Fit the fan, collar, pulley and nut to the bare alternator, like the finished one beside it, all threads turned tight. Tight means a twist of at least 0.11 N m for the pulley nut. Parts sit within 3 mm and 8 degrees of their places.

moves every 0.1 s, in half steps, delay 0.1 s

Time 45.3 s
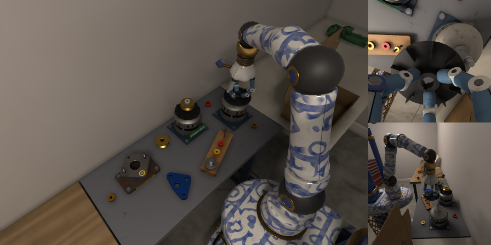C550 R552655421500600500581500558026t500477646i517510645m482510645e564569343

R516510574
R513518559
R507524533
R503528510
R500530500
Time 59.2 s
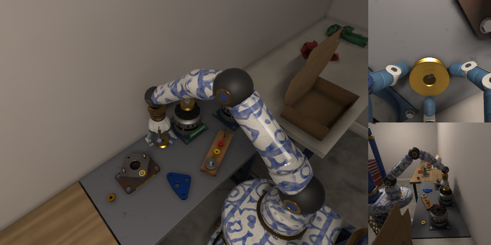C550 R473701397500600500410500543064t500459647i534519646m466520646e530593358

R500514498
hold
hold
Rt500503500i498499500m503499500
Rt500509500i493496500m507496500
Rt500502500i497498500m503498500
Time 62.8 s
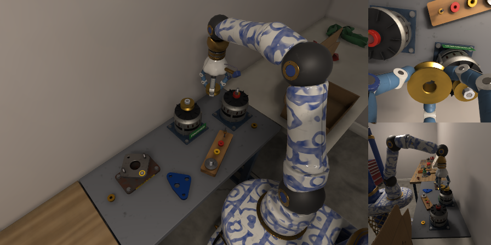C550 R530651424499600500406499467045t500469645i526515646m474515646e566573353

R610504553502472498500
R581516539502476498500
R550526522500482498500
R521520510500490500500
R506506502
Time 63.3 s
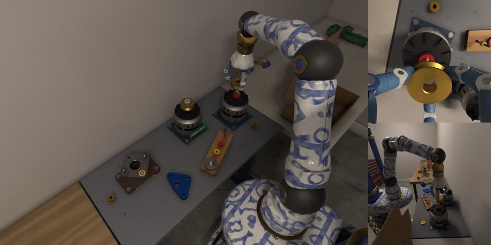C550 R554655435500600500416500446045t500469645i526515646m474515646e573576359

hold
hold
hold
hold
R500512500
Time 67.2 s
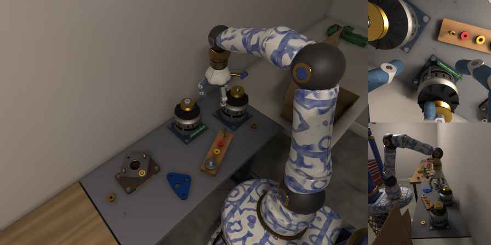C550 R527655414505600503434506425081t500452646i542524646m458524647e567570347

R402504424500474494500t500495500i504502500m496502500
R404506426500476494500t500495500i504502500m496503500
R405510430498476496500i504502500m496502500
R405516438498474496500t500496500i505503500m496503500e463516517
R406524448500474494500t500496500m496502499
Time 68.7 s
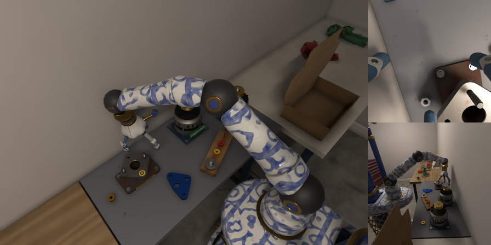C550 R456686384518598510499510401119t500432646i558534647m441534647e521600357

R485518507
hold
hold
R500500500
R498510500
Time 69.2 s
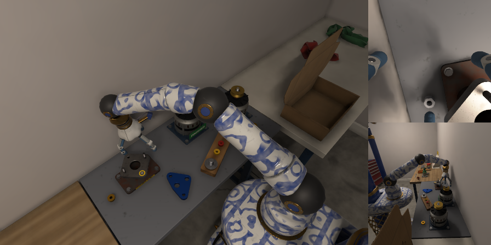C550 R453690385518598511503510401125t500429646i560535647m439535647e516607357

R496530498
R496538498
R498532500
R502520502
R504512502
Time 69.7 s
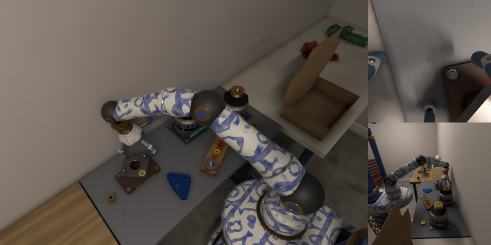C550 R452697384518598510502510401125t500429646i560535647m439535647e515610358

R511510507
R519508514
R526508520502500498500
R530506522m505497502
R534506523m507495503
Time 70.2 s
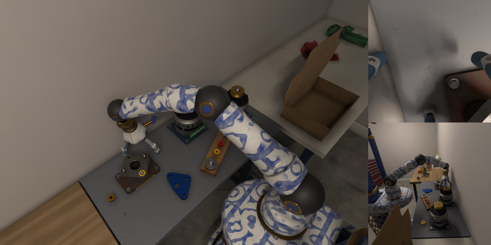C550 R455698387516598510503510401129t500429646i560535647m433539645e518608360

R534506523m509495503
R534506523m510494503
R534506525m512494503
R534506523m512494503
R534506523m512494503
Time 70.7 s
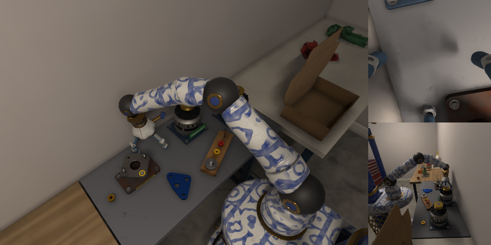C550 R463698393515598510502510401128t500429646i560535647m435537645e523603362

R534506525m512494503
R534506523
R530506520m510495503
R528506520
R521494516t500501500i498499500m505498501
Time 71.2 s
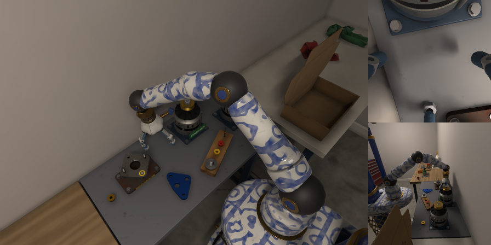C550 R471697398515598510502510401124t500429646i560535647m440534647e528600365

R513472507500500496500t500507501i491495501m510494501
R504458498498498498500t500513502i484491502m514492501
R500462494498498500500t500519501i477487500m521488499
R501480490t500499499i502501499m495503499
R499494488498498502500t500494498
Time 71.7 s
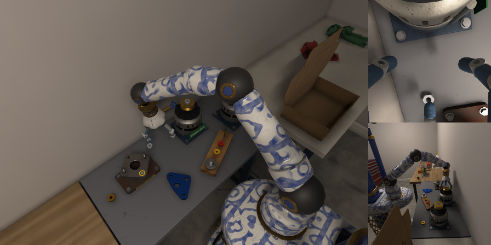C550 R473690399516598509503509400084t500445648i542524648m460523648e532597364

R499500488t500495499i510506499m489506499
R499504488498498504500
R499504488t500505500i500500499m499500499
R499504488498498502500t500509500i493496500m506496500
R497504490498498502500t500504500i499499500m501500500
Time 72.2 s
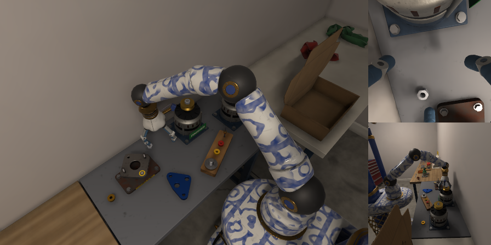C550 R473691395514599508505508400104t500441647i552530647m448530647e533595363

R497504492498498504500t500502500i497498500m504498500
R497504492498498504500t500501500i495497500m505497500
R497504492498498502500t500498500i499499500m501499500
R495504492498498502500t500502500i496498500m504498500
R495504492498498504500t500503500i497498500m504498500
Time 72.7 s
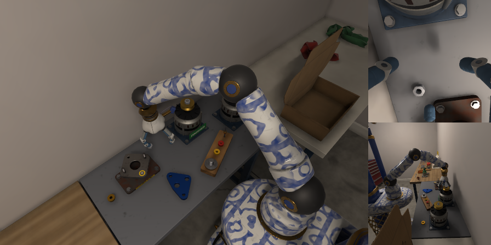C550 R472692393511599507507506400093t500445647i547527647m453527647e533594363

R494502494498498504500i496498500
R494502494498498502500t500504500i496498500m504498500
R494502494498498502500t500504500i496498500m504498500
R492502495498498504500t500504500i496498500m504497500
R492502497498498504500t500505500i496497500m504497500
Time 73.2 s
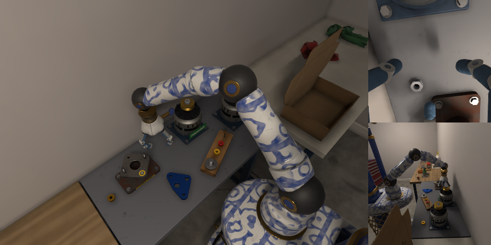C550 R470693391508600505508504400081t500451647i541524647m459524647e533595364

R492502497t500505500i496497500m504497500
R492502497500498502500t500505500i496497500m505498500
R492500497498496504500t500505500i495498500m504498500
R492500499498496504500t500505500i495498500m505497500
R490500499498498504500t500505500i496498500
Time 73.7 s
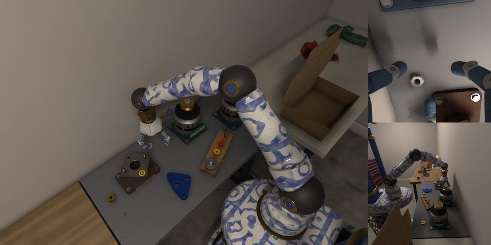C550 R468693390506600503511503401067t500458647i535520647m465520647e533595364

R488500499t500505500i495497500m505497500
R490500501498498502500t500505500
R492500501t500504499i495497498m505497498
R496500500500500502500t500509497i489493496m512493496
Rt500501500i500499500m501500500
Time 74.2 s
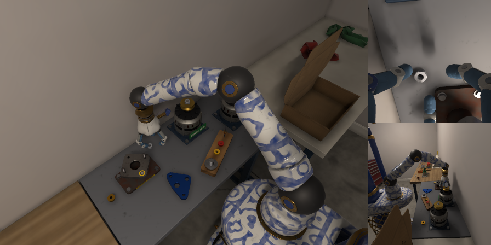C550 R465693390504600502512501401051t500466646i528516646m472516646e532597365

Ri503502501m497502501
Ri505503502
R498500502t500501500i499500500m501499500
R494500502500498502500t500507499i491495498m509495498
R490500503498498504500t500504500i497498500m503498500
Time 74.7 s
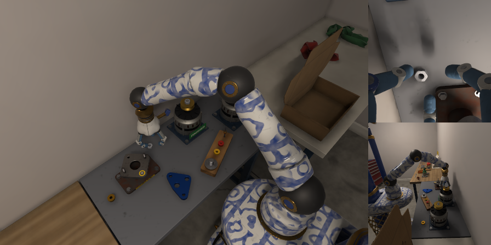C550 R464693390503600502512502401048t500467646i528516646m473516646e533597365

R488498503498498504500t500502500i498499500m502499500
R488498503498498502500t500506498i494496498m506496498
R488498503498498502500t500503501i499499501m501499501
R490500503t500504499i495497499m505497499
R496500504500498502500t500499502i502501502m498501502
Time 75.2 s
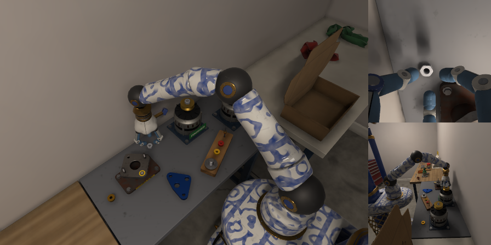C550 R461693391501600500514500401034t500474646i521512645m479512645e532599366

Rt500499501
Rt500499501
Rm499501500
R496512498500504500500t500503499i497499499m503499499
R492536497500510500500t500508497i491495496m509495496
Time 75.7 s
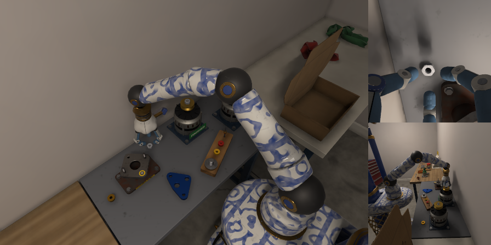C550 R461693391500600500514500401036t500474647i522513647m478512647e532599367

R490548499500510500500t500502499i497499499m502499499
R496542500t500506498i493496497m507496497
R500526498t500498502i503502502m496502502
R500512498i504502502
Rt500496502
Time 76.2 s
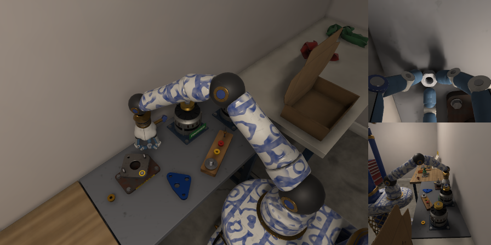C550 R459703391500600500509500400025t500479646i517510645m483510645e528604368

Rm498501501
Rt500505500i497498501m503498501
Ri496498500
Rt500506500i496497500m504498500
Rt500502499i498499499m502499499
Rt500507497i491495496m509495496
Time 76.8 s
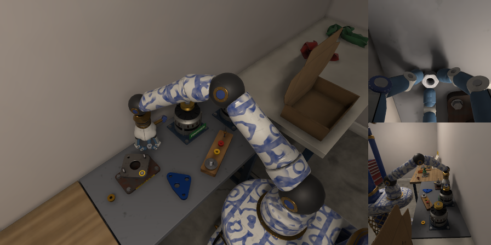C550 R459703391500600500509500400023t500482647i517510647m483510647e528604368

Rt500510496i487493494m513493494
Rt500508497i490494495m510494495
Rt500509496i488493494m512493494
Rt500510495i486492493m513492493
Rt500511495m514492493
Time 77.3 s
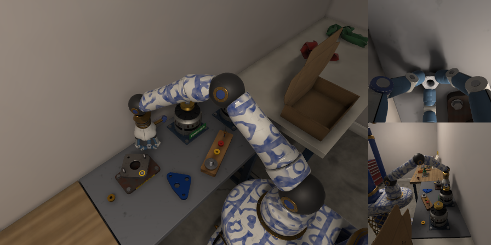C550 R459703391500600500509500400018t500484646i515508646m485508646e528604368

hold
Ri486492492m515492492
Ri485491492
R502484500t500512494i485491491
R504458500i484491491m516491491
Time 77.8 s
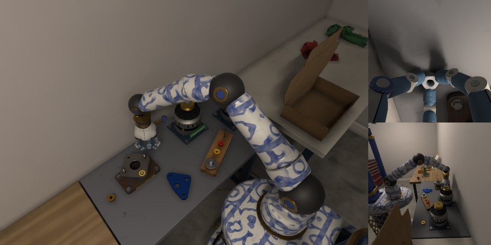C550 R459703391500600500509500400017t500484646i515508646m485508646e528604368

R520432500500502500500
R548414498500506500500m517491490
R575410496500508500500t500514493i483490490m518490490
R589414495500508500500t500515492i481489488m519489488
R592420499498508500500
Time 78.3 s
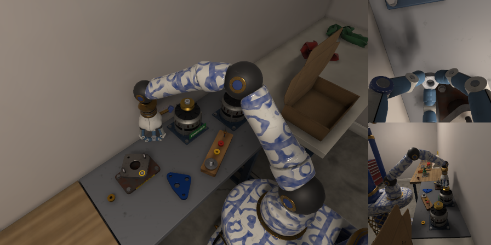C550 R469685391499600501506501400017t500485646i514508646m486508646e539591364

R598424508498510498500
R601428516498510498500
R604434524498510498500
R604442534498510498500
R605450544498510498500
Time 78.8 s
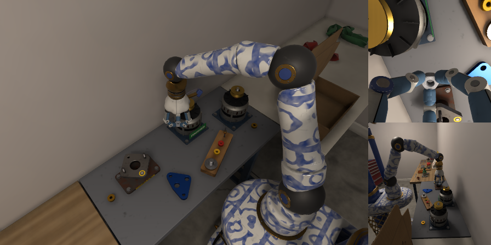C550 R495666393499600501497501400017t500485646i514508646m486508646e559574352

R604458552498510498500
R604468558500510498500
R601476568500510498500
R596482574500508498500
R594488578500508500500e532510529
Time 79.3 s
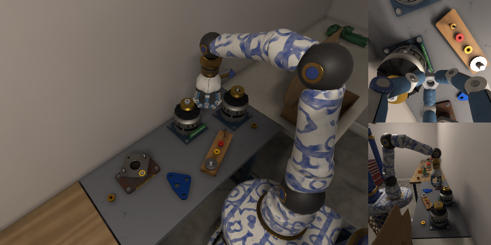C550 R522655408499600500488500401017t500485646i514508646m486508646e571570346

R594492580500510500500
R594494580500510498500
R590494579500508498500
R575504566500508498500
R551520544502506498500
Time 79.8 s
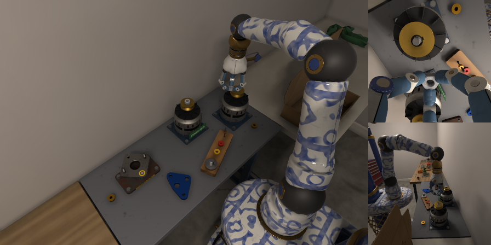C550 R547653429500600499480499402017t500485646i514508646m486508646e578574356

R524524522502504500500
R508512507
hold
hold
R500510502500500498500
